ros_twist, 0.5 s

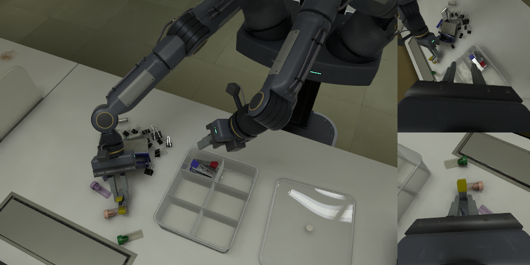R 773 -314 777, 52 37 -77, 58 -81 0, 17. L 604 -120 919, 7 -60 -80, -68 56 -48, 36. Camera 1055 98 1631, -53 -29 -80, -43 90 -4

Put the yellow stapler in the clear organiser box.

right_twist: {linear: {x: -0.047, y: -0.006, z: 0.125}, angular: {x: 0.03, y: 0.04, z: 0.02}}
right_gripper: {position: 0.011}
left_twist: {linear: {x: -0.062, y: 0.008, z: 0.005}, angular: {x: -0.63, y: -0.69, z: -0.34}}
left_gripper: {position: 0.036}
